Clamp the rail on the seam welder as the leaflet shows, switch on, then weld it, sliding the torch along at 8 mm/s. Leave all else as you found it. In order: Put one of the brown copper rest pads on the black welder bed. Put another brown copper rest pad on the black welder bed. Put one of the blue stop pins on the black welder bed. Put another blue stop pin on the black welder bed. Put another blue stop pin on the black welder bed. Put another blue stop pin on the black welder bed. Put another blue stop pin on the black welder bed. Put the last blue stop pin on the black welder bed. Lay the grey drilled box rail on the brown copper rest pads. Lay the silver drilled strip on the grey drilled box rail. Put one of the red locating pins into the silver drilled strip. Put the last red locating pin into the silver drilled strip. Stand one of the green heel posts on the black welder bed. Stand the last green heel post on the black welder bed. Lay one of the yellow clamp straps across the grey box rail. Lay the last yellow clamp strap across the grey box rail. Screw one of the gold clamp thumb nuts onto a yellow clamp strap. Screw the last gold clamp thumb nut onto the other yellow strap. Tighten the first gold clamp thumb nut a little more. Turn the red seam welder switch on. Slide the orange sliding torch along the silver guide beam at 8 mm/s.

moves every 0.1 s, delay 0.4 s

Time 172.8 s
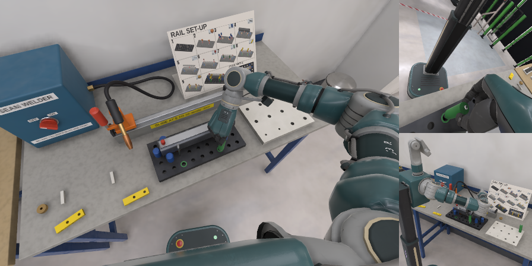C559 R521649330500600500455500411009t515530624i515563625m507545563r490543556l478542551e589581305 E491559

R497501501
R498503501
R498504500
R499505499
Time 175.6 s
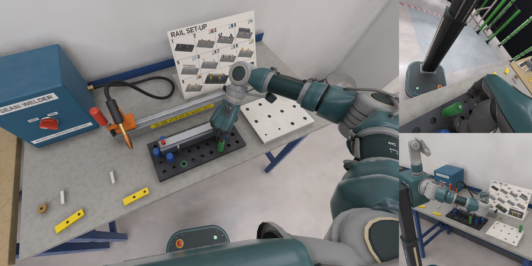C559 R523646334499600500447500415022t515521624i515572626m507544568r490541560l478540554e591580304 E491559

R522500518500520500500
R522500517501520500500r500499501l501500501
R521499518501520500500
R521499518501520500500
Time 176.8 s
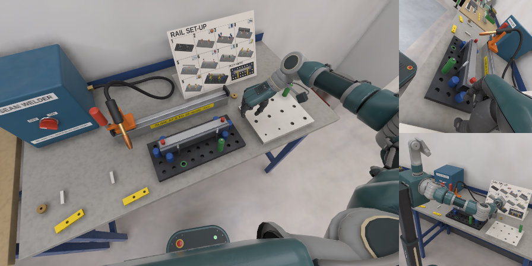C559 R550646357499600499401499483022t515521624i515573626m506544574r490540566l479539560e604576293 E491559

R521499518501520500500
R521499518501520500500
R521499518501521499500
R521499518500521499500
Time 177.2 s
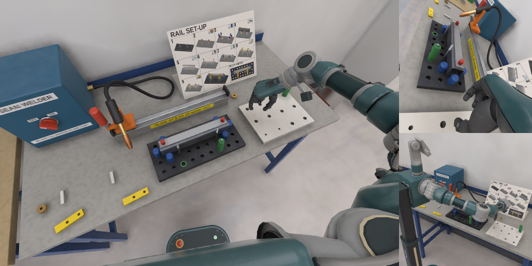C559 R559646365500600500401500511022t515521624i515573626m506544574r490540566l479539560e605575291 E491559

R521499517500520500500
R521499517501520500500
R521499517501520500500
R521499518501520499500
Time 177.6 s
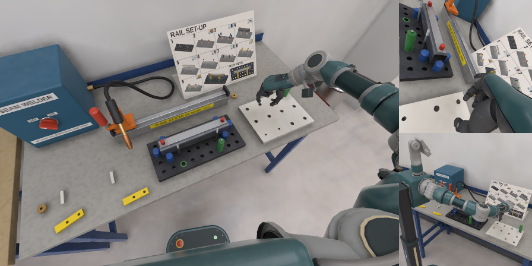C559 R567646373500600500408500538022t515521624i515573626m506544574r490540566l479539560e606574290 E491559

R521499518500520499500
R521499518500520500500e495497508
R521498518501520500500
R521498518501520500500
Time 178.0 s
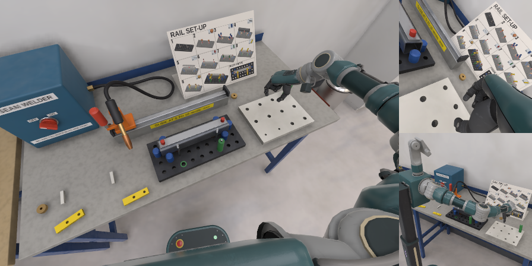C559 R576646380499600500422500563022t515521624i515573626m506544574r490540566l479539560e607574289 E491559

R521499517501520499500
R521499517500520499500
R520498517500520499500
R521498518501520500500
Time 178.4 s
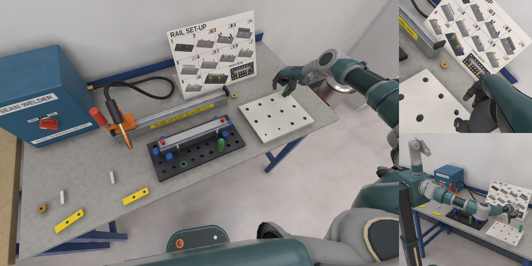C559 R585646388499600500442500582022t515521624i515573626m506544574r490540566l479539560e605573291 E491559

R521499517501520500500
R520500516500519499500
R513508511500514499500
R507517506500508499500
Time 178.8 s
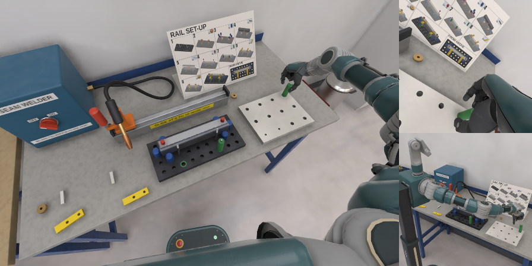C559 R594646396500600499467500594022t515521624i515573626m506544574r490540566l479539560e602573295 E491559

R502522500
R500519498
R499511497
hold
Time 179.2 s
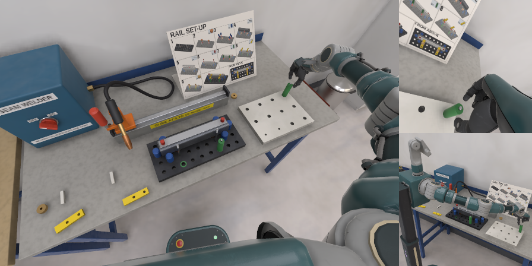C559 R602647403499600500491500600022t515521624i515573626m506544574r490540566l479539560e597573300 E491559

R498498498
hold
R498498498
R497498499
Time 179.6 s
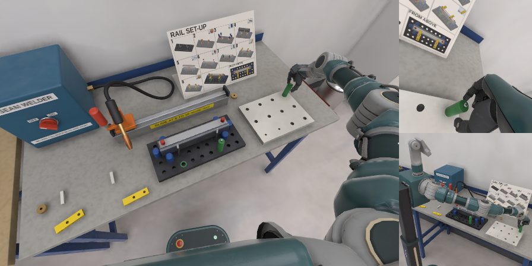C559 R603655403500600499494501600022t515521624i515573626m506544574r490540566l479539560e593578303 E491559

R496497500
hold
R497497498
hold
hold
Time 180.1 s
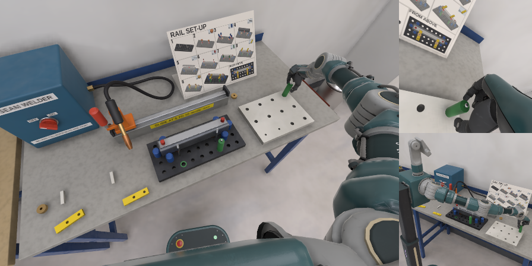C559 R603655404500600500494500600022t515521624i515573626m506544574r490540566l479539560e592579303 E491559

hold
hold
hold
R497497497
R497497496
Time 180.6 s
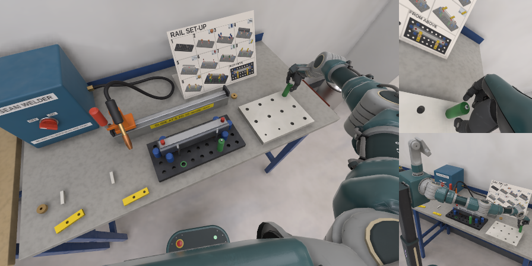C559 R602655404500600500494500600022t515521624i515573626m506544574r490540566l479539560e592578303 E491559

hold
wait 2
R499500498t500503500i500496500
R500500499t500505500i500494500
Ri500494500
